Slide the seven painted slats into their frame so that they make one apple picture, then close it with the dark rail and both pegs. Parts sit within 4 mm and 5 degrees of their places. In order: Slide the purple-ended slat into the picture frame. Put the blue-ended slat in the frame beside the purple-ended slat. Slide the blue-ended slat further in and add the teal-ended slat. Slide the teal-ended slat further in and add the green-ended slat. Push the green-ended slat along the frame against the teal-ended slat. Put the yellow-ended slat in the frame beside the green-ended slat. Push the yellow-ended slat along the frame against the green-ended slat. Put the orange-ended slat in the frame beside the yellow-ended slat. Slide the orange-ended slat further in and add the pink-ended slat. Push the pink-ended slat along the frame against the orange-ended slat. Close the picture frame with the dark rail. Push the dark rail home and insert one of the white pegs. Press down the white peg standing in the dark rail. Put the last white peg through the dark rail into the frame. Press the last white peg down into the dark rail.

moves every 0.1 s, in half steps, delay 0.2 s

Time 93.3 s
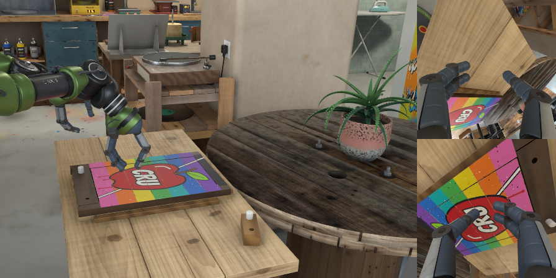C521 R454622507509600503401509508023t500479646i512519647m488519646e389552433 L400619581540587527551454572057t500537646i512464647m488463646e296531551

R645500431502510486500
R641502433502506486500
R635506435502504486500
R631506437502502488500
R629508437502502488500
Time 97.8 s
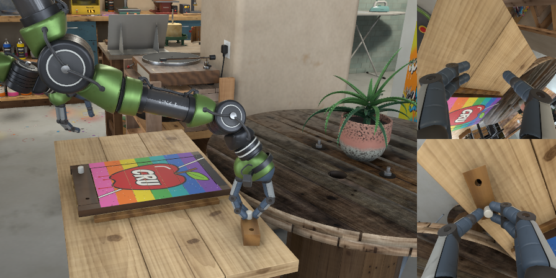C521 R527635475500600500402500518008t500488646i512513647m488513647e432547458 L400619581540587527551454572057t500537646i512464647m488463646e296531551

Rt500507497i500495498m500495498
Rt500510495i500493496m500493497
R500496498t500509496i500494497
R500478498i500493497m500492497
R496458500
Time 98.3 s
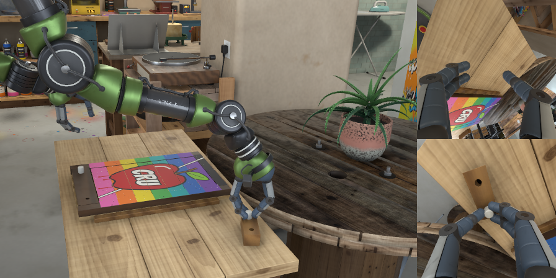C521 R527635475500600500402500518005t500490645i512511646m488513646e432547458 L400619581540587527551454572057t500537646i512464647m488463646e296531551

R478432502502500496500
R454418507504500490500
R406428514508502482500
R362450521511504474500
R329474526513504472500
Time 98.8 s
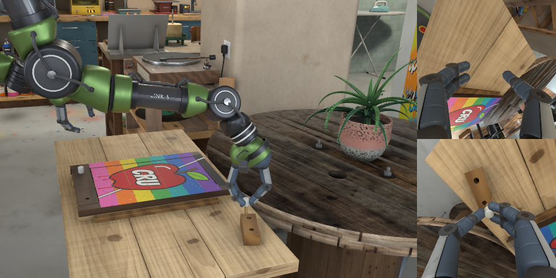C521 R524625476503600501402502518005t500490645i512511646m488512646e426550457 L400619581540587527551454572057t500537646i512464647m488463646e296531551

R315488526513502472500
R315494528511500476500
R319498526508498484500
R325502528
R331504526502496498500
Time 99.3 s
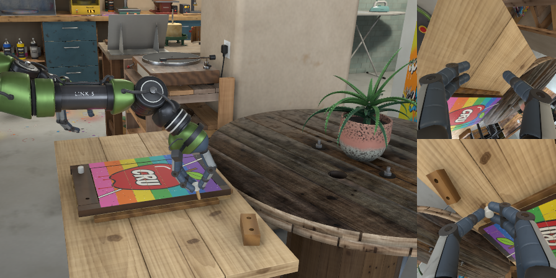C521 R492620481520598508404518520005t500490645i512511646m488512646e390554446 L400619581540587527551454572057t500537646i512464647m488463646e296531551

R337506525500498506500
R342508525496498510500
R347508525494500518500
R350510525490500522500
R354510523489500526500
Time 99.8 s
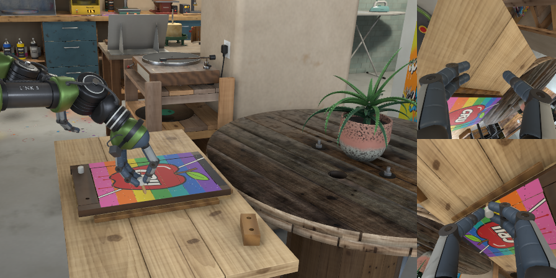C521 R459621487520598509404518519005t500490645i512511646m488512646e374548426 L400619581540587527551454572057t500537646i512464647m488463646e296531551

R362510523489498528500
R384508518489498526500
R410506516490498522500
R444504509
R470504507
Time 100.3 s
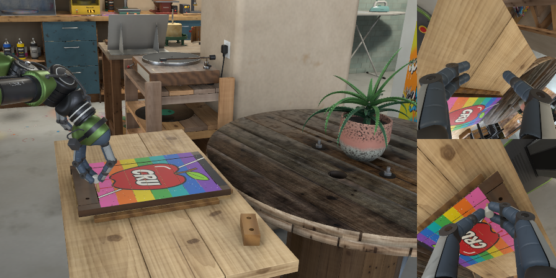C521 R432623491505600502402505518005t500490645i512511646m488512646e385546414 L400619581540587527551454572057t500537646i512464647m488463646e296531551

hold
hold
R500500500500500502500
hold
hold
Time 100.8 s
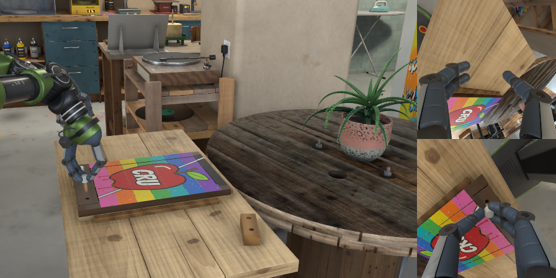C521 R427623492500600500402500517005t500490645i512511646m488512646e389547414 L400619581540587527551454572057t500537646i512464647m488463646e296531551

R504512500502500506500
R506524502502500510500
R506530502502500510500
R504530502
R502528500
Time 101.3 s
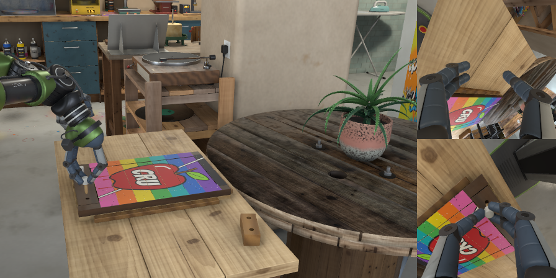C521 R427625492497600501402496517005t500490645i512511646m488512646e387547415 L400619581540587527551454572057t500537646i512464647m488463646e296531551

R500528500
R500528498
R498528498
R498528498
R498526498
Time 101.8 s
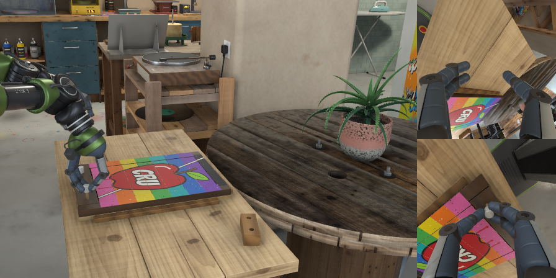C521 R428631492495600501402495517005t500490645i512511646m488512646e387547417 L400619581540587527551454572057t500537646i512464647m488463646e296531551

R500520498
hold
hold
Rt500507498m500491497
hold
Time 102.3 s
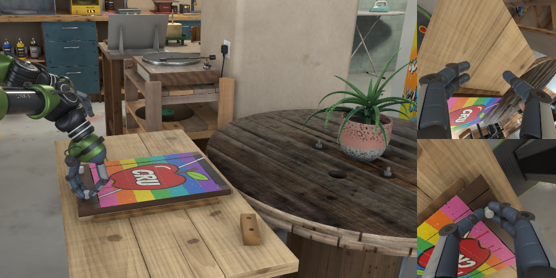C521 R428634492495600501402495517005t500490645i512511646m488512646e387548418 L400619581540587527551454572057t500537646i512464647m488463646e296531551

hold
R500500500t500504499i500497499m500496499
R500496500t500501499i500501500m500501500
R500486500t500499499i500502500m500502500
R498478500t500498499i500503500m500503500
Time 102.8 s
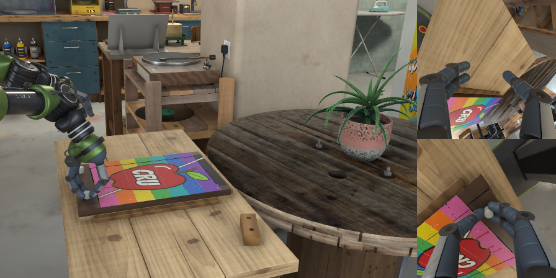C521 R428634492495600501402495517005t500489646i512511646m488512646e387548418 L400619581540587527551454572057t500537646i512464647m488463646e296531551

R492470500498500494500t500496500i500504500m500504500
R484472502498500490500t500492500i500507500m500507500
R472480505498500490500m500505500
R462492507i500504500m500503500
R468502507i500501500
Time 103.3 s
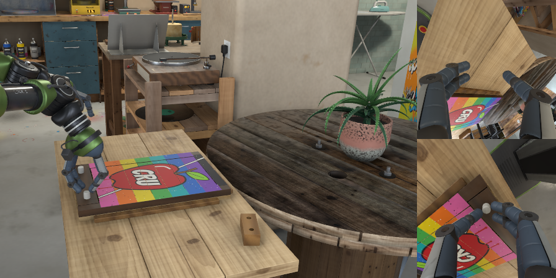C521 R426630492498600500402498517017t500483645i512517647m488518647e388547416 L400619581540587527551454572057t500537646i512464647m488463646e296531551

R480510504
R492514502
R498514500
R498512500
Rt500499501
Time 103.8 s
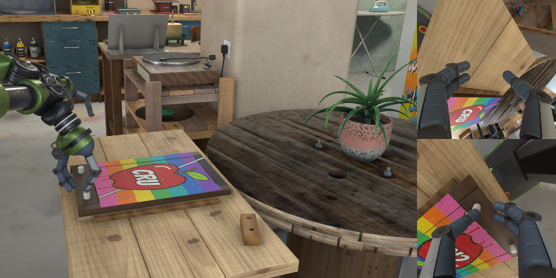C521 R422631493500600500402500517022t500480645i512519647m488520647e393547415 L400619581540587527551454572057t500537646i512464647m488463646e296531551

hold
hold
R500488498t500494501i500505500m500505500
R502468492502502498500t500484501i500513500m500513500
R511446464508514488500t500473500i500521500m500521500
R523432432511528474500t500480500i500520500m500520500
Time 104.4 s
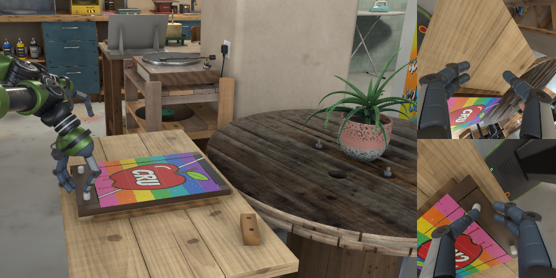C521 R421631493500600500402500517024t500479645i512520647m488520647e393548415 L400619581540587527551454572057t500537646i512464647m488463646e296531551

R532432397517540462500t500489500m500513500
R539438377519544454500t500498500
R541444371519544452500
R541450375519538452500i500501500
R536458397519530460500
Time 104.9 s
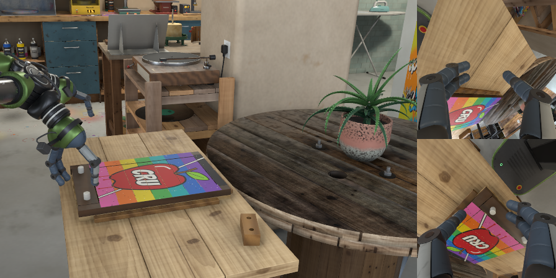C521 R426620480518598506407514535069t500456646i512542647m488542647e395541401 L400619581540587527551454572057t500537646i512464647m488463646e296531551

R528468423519522468500
R519480456514512478500
R510490478508506488500
hold
R500500498 L500500502
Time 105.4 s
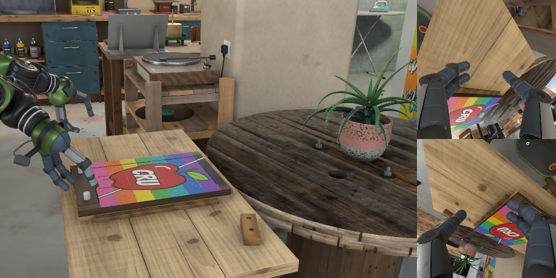C521 R433612461544589512423531555070t500456646i512543647m488542647e413530388 L400619581540587527551454572057t500537646i512464647m488463646e296531551

hold
hold
hold
hold
hold
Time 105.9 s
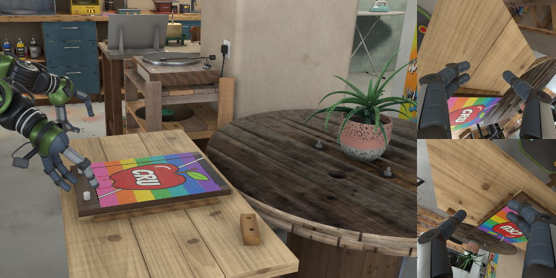C521 R433611460546588513424532556070t500456646i512543647m488542647e416529389 L400619581540587527551454572057t500537646i512464647m488463646e296531550

hold
hold
hold
hold
hold
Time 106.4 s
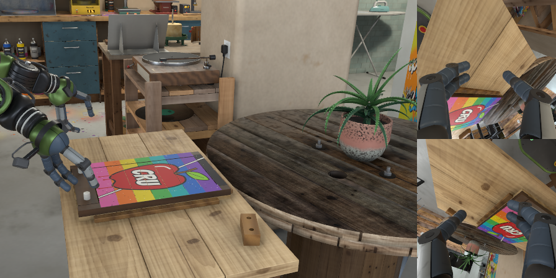C521 R433611460546588513424532556070t500456646i512543647m488542647e416529389 L400619581540587527551454572057t500537646i512464647m488463646e296531550

hold
hold
hold
hold
hold
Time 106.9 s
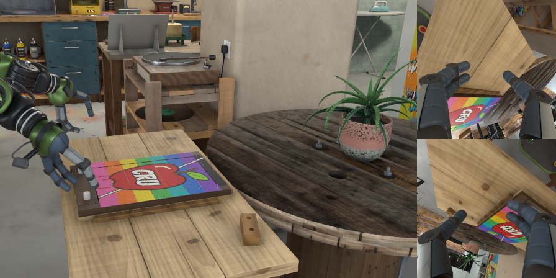C521 R433611460546588513424532556070t500456646i512543647m488542647e416529389 L400619581540587527551454572057t500537646i512464647m488463646e296531550

done
